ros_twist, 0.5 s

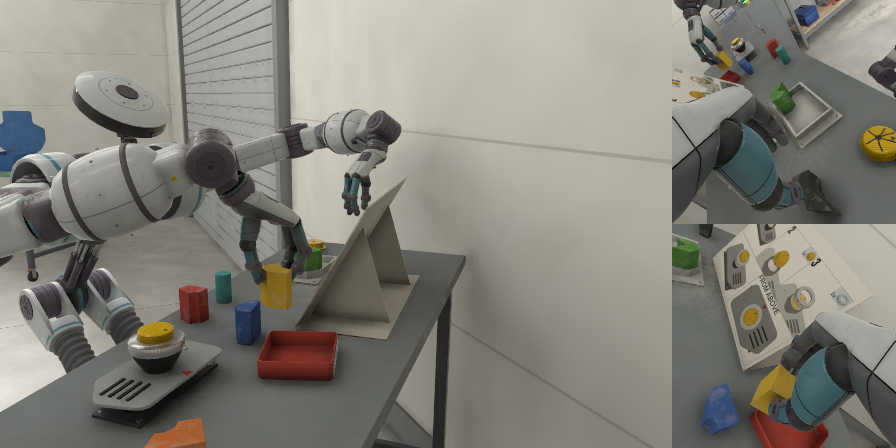R 824 -172 150, 1 0 -100, 42 91 1, 34, tips 22 29 153, 30 83 154, 6 84 155. L 623 444 151, 0 0 -100, -7 100 0, 55, tips 22 -20 153, 29 -95 155, 6 -96 155. Base. Camera 1497 -943 474, -55 80 -22, 82 57 0

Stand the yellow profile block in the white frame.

right_twist: {linear: {x: -0.145, y: 0.186, z: 0.025}, angular: {x: -0.01, y: 0.00, z: 0.35}}
right_gripper: {position: 0.019}
right_thumb: {thumb_x: 0.000, thumb_y: 0.000, thumb_z: 0.000}
right_index: {index_x: 0.000, index_y: 0.000, index_z: 0.000}
right_middle: {middle_x: 0.000, middle_y: 0.000, middle_z: 0.000}
left_twist: {linear: {x: 0.000, y: 0.000, z: 0.000}, angular: {x: 0.00, y: 0.00, z: 0.00}}
left_gripper: {position: 0.055}
left_thumb: {thumb_x: 0.000, thumb_y: 0.000, thumb_z: 0.000}
left_index: {index_x: 0.000, index_y: 0.000, index_z: 0.000}
left_middle: {middle_x: 0.000, middle_y: 0.000, middle_z: 0.000}
cmd_vel: {linear: {x: 0.000, y: 0.000}, angular: {z: 0.000}}
